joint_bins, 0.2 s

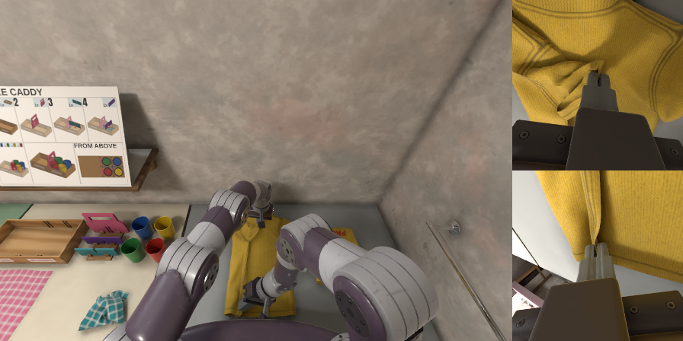R joints -26 26 86 67 103 35 -78, 256 45 809, -11 56 -82, -1 -82 -57, 2. L joints -22 82 2 49 0 46 13, 564 -17 827, 1 0 -100, -16 -99 0, 2. Torso joints 786. Base. Camera 25 0 1666, 72 0 -70, 0 -100 0

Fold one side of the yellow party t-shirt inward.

129 130 124 131 129 128 125 8 128 137 124 118 129 132 146 4 128 128 128 128
